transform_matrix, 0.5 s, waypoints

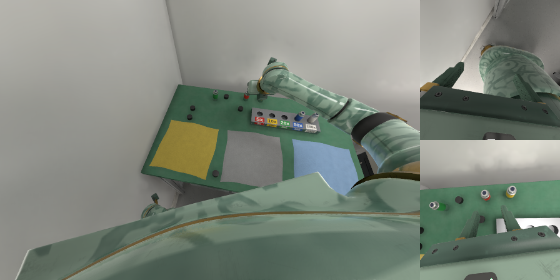R 568 -340 883, 55 -15 -82, -25 -97 1, 48. L 178 182 560, 0 1 -100, 0 -100 -1, 110. Base. Camera 130 -16 1352, 46 -12 -88, -24 -97 0
right matrix: 0.797 -0.250 0.550 0.568 -0.203 -0.968 -0.147 -0.340 0.569 0.005 -0.822 0.883; gripper: 0.048
left matrix: 1.000 -0.001 -0.003 0.178 -0.001 -1.000 0.007 0.182 -0.003 -0.007 -1.000 0.560; gripper: 0.110
base: 0.000 0.000 0.000

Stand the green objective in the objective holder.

right matrix: 0.817 0.097 0.568 0.678 0.081 -0.995 0.054 -0.183 0.571 0.002 -0.821 0.865
left matrix: 1.000 -0.001 -0.003 0.178 -0.001 -1.000 0.006 0.183 -0.003 -0.006 -1.000 0.559
